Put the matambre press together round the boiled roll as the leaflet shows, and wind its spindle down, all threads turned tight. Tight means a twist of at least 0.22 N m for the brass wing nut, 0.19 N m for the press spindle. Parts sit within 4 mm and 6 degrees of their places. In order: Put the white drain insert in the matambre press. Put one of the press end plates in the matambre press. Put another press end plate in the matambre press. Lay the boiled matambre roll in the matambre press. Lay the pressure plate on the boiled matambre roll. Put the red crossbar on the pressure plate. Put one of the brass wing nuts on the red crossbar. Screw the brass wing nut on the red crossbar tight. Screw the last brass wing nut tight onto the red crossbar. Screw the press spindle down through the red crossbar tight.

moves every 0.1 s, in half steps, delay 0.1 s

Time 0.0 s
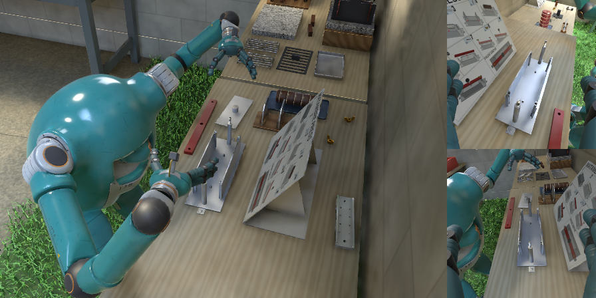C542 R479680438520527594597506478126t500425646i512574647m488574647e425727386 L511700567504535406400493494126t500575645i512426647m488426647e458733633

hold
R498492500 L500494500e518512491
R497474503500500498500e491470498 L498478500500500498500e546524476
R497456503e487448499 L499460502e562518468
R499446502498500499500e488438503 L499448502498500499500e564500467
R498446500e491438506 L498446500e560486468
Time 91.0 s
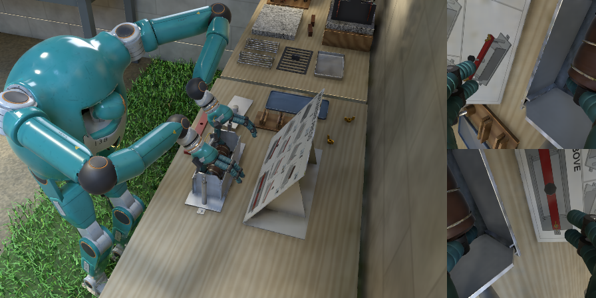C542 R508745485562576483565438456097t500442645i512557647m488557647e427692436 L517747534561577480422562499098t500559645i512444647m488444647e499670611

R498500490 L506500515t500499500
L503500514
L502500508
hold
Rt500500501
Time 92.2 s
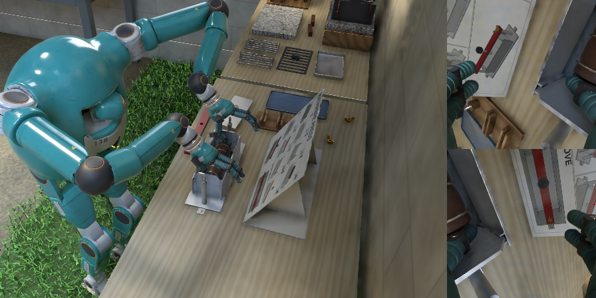C542 R507739483562576483565438456097t500442646i512557647m488557647e426686434 L518741537561577480422562498097t500558645i512444647m488444647e495666617

R499430486504504499500i500498500m500498500 L517426508499498504500t500496500i500502500m500503500
R497428472512508497500t500510501i500493501m500493501 L537422517496498509500t500490501i500507501m500507501
R493446440525514494500t500503500i500495500m500495500 L566436531494496516500t500497500i500504500m500505500
R490474410537520493500t500505500i500492500m500492500e427508430 L587456542493494522500t500495500i500508500m500508500
R488492394541524492500t500506499i500491499m500491499e414518427 L596466546492492527500t500493499i500509499m500504499
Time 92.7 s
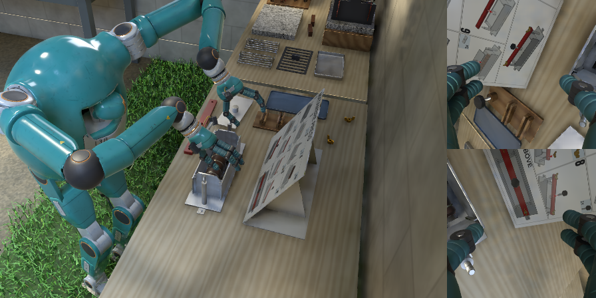C542 R506722474564576489559443443084t500449646i512550647m488550647e416682423 L529722542554581479416554494083t500551646i512450647m488450647e487659628

R487496392543524489500t500507499m500493500e412522436 L593474549491492531500t500492500m500507500
R486500394543524489500t500507499i500495500m500495500 L567506553487490540500t500493500
R486498396543526489500t500507500i500492500m500492500 L536534553484488550500t500494500i500508500m500509500
R486500396541524492500t500507500i500489500m500489500 L491558537485488545500t500494500i500511500m500512500
R486502394541524492500t500510500i500492500m500490500 L455570519486492536500t500489500i500512500m500512500
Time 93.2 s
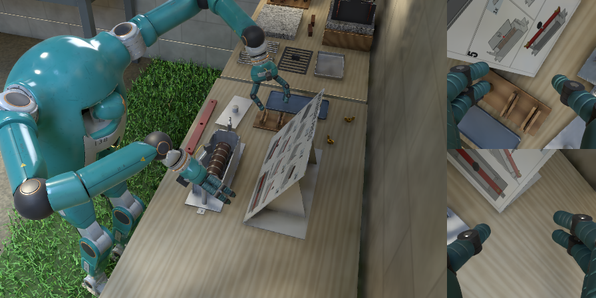C542 R502722445570571503537468413063t500459645i512539646m488539647e393688409 L546723555524593472404519481063t500541645i512461646m488460647e486661631

R486500396541524490500t500505500i500495500m500495500e433512478 L449564511490494527500t500494500i500503500m500503500
R487500406537522491500t500505500i500496500m500497500 L462544505494494518500t500498500i500502500m500502500
R489500424529518493500t500504500m500497500 L480524503t500497500i500503500m500503500
R493502446521514495500t500510498i500492499m500491499 L494508501499500504500t500488497i500509498m500510498
R497500472511508495500t500503500i500497500m500497500 L500500500t500496500i500502500m500503500
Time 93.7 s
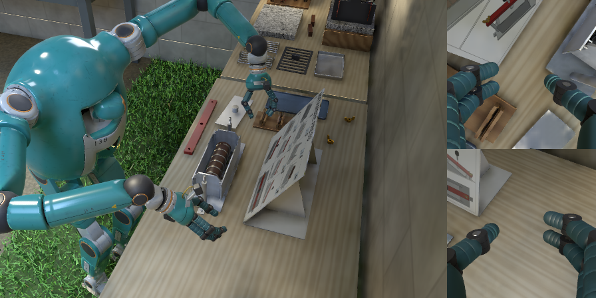C542 R499722422576564512519495402047t500467645i512531647m488531647e380691405 L536735557509594467403500475048t500533646i512468646m488468647e485663633

R500500490t500498500i500501500m500501500 L500500500500500500500t500490498i500508499m500508499
R500500500500500500500t500496501m500504500 L500500500t500504501i500498501m500497501
Li500497501
hold
hold
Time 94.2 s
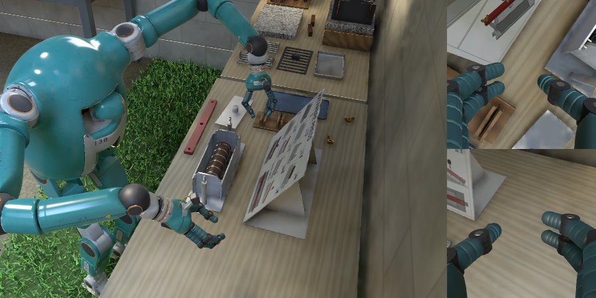C542 R498722419578561512516500401044t500469645i512530646m488530646e378692405 L536736557508594467403500475038t500528645i512473646m488472647e485663633

B498500504
B492501518
B485503536
B479503551
B474504559
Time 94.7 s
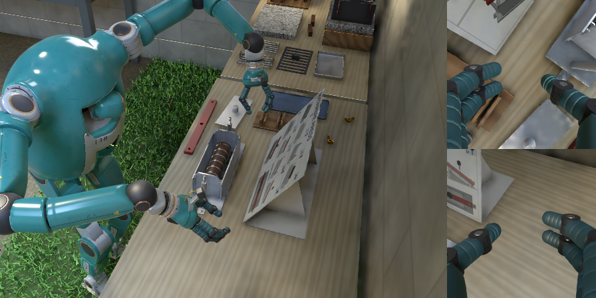C542 R504722430577562518523500403044t500469646i512530646m488531646e387692409 L531736571510594468405500468042t500530645i512471647m488471647e471663647

B474504559
R500500498 B478503553
B484502539
B492501520
hold
